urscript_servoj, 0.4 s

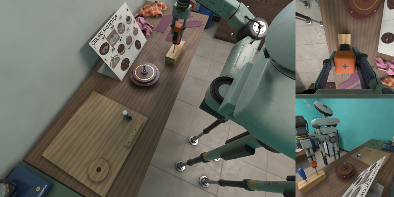R joints 91 109 -71 93 -69 107 -87, 596 -320 1023, 1 1 -100, 100 10 1, 42. Torso joints 606. Base. Camera 310 399 1602, 27 -38 -88, -82 -57 -1
servoj([1.5886, 1.8970, -1.2371, 1.6192, -1.2013, 1.8626, -1.5223])
rq_move(166)
set_torso([0.606])
set_base([0.000, 0.000, 0.0000])

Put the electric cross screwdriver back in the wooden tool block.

servoj([1.6067, 1.8334, -1.2895, 1.6946, -1.2516, 1.8019, -1.4997])
rq_move(187)
set_base([0.000, 0.000, 0.0001])
